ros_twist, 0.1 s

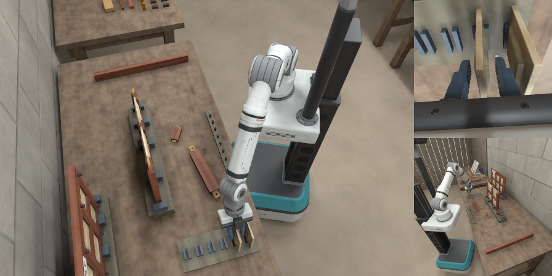R 152 650 80, -14 31 -94, -91 -42 0, 31. Base. Camera 177 1111 1334, 9 -56 -82, -99 -16 0

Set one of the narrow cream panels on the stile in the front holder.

twist: {linear: {x: 0.000, y: 0.000, z: 0.000}, angular: {x: 0.00, y: 0.00, z: 0.00}}
gripper: {position: 0.008}
cmd_vel: {linear: {x: 0.000, y: 0.000}, angular: {z: 0.00}}
